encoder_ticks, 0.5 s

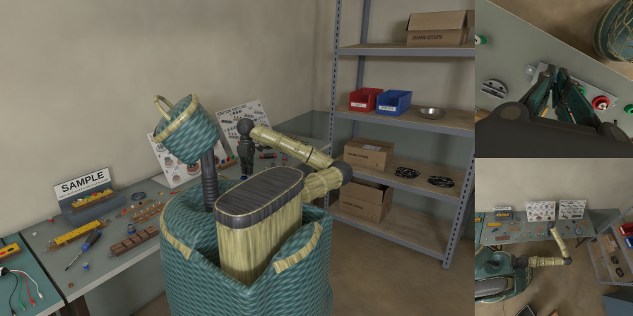R joints 122 103 83 126 99 113 18, 417 -577 67, 1 0 -100, -13 99 0, 6. Torso joints 400. Base. Camera -514 489 735, 63 -67 -39, -75 -66 -6
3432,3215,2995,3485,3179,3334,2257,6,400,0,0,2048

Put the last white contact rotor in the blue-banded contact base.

3427,3210,2985,3480,3171,3321,2255,4,400,0,0,2048
